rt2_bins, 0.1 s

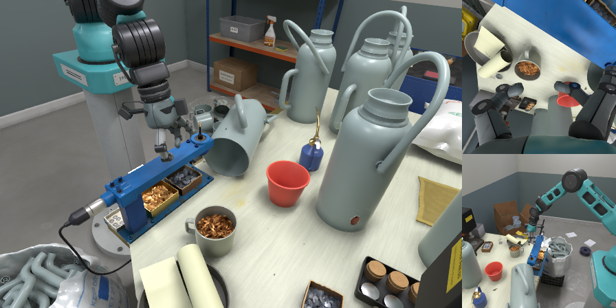R 581 -178 211, 27 2 -96, -52 85 -12, 40, tips 0 -29 107, 19 86 109, 0 27 109, -19 86 109. Camera 955 -477 565, -48 64 -60, 78 62 4

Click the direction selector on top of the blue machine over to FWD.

0 118 114 128 125 129 126 159 128 128 128 128 128 128 128 128 128 128 128 128
